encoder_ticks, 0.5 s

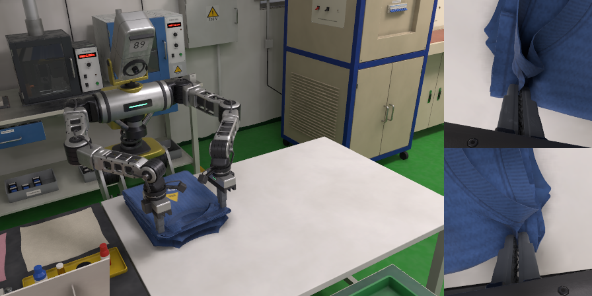R joints 84 16 -88 53 85 -87 -55, 582 -129 62, 0 0 -100, 100 4 0, 4. L joints 86 16 -90 58 87 -86 -46, 570 109 63, 1 0 -100, -100 -4 -1, 2. Torso joints 358. Base. Camera 1625 -477 854, -79 44 -43, 50 86 -3
3009,2233,1051,2655,3018,1055,1421,4,3022,2231,1024,2704,3036,1067,1527,2,358,0,0,2048

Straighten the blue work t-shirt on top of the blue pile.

3015,2228,1038,2645,3030,1056,1417,5,3027,2230,1011,2702,3047,1072,1527,4,362,0,0,2048
